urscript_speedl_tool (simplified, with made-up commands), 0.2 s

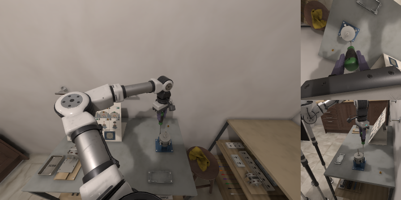R 69 444 441, 0 100 -1, -79 0 -62, 33. Base. Camera 714, 0 58 81, 100 0 0

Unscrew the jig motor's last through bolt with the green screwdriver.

speedl(in_tool([0.001, 0.002, -0.030, 0.01, 0.00, -0.61]), a=5)
rq_move(200)
set_base([0.000, 0.000, 0.00])
